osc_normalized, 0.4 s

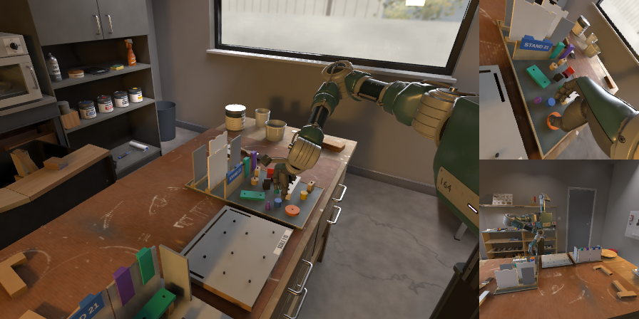R 381 -329 103, 0 0 -100, 17 -99 0, 37, tips 15 21 124, 24 72 126, 6 73 125, -10 40 66, -21 39 60. Base. Camera 536 458 656, -2 -87 -49, -100 0 2

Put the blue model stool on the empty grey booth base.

[-0.008, -0.151, -0.245, 0.001, 0.001, -0.124, 0.23, 0.000, 0.000, 0.000, 0.000, 0.000, 0.000, 0.000, 0.000, 0.000, 0.000, 0.000, 0.000, 0.000, 0.000, 0.000, 0.000, 0.000, 0.000]
